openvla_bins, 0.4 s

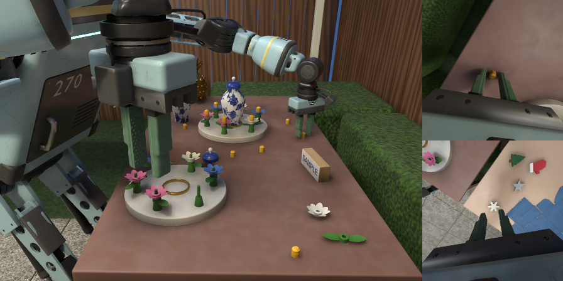R -70 22 395, 1 92 40, 79 24 -57, 27. L 307 -27 1154, 0 92 40, -91 17 -37, 28. Base. Camera 461, -1 -92 -40

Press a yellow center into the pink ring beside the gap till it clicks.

128 128 128 128 128 128 63 128 128 128 128 128 128 15 128 128 128
